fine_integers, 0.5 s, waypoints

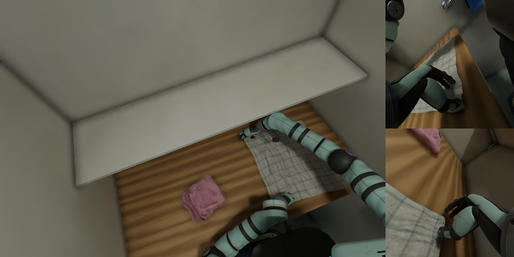R 624 -73 31, 13 1 -99, 27 96 4, 34, tips 11 16 103, 20 64 107, 2 62 106. L 279 -82 31, 0 -1 -100, -41 91 -1, 33, tips 10 -16 102, 22 -62 108, 2 -62 106. Base. Camera 182 242 1003, 52 -6 -85, -28 -95 -11
62438,-7291,3089,4127,29879,399,3431,1052,1589,10329,2045,6388,10690,199,6173,10567,27887,-8162,3145,-6661,30696,-123,3333,996,-1610,10228,2184,-6231,10814,244,-6174,10583,0,0,0

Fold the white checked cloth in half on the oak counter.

62079,-7927,3179,6906,29983,459,3484,1047,1502,10346,1816,6275,10541,240,6369,10548,28367,-7726,3208,-9286,30013,-253,3572,1055,-1534,10271,1875,-6290,10573,249,-6262,10576,-11,25,-2
